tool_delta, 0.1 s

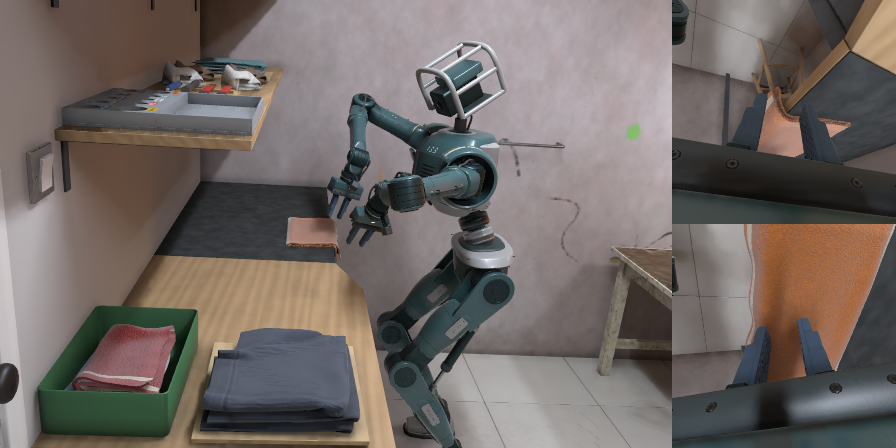R 38 637 2072, -31 95 -3, -87 -30 -40, 29. L 105 661 1877, -37 87 33, -91 -25 -34, 35. Base. Camera 1516, 2 31 95, 100 -6 0

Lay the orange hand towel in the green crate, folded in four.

R501513503503501487503 L499491505504487489500 B500500500
